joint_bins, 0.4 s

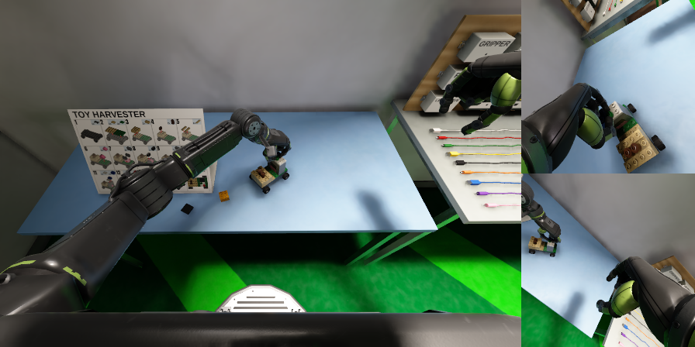R joints 66 82 -31 119 88 -89 25, 402 -359 1173, -1 0 -100, 99 17 -1, 27, tips 15 17 124, 15 76 125, 6 43 74, -10 41 66, -21 39 60. L joints 56 7 -61 63 58 -57 -15, 568 -59 857, 1 0 -100, -52 86 0, 4, tips 17 -33 106, 18 -59 108, 6 -45 63, -10 -43 56, -22 -42 51. Torso joints 460. Base. Head 0 54. Camera 96 -3 1419, 59 0 -81, 0 -100 0

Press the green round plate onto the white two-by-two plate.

128 128 128 128 128 128 128 73 128 128 128 128 128 128 128 128 128 128 128 128 128 128 128 125 132 127 137 121 133 132 0 128 128 128 128 128 128 128 128 128 128 128 128 128 128 128 128 128 128 128 128 128
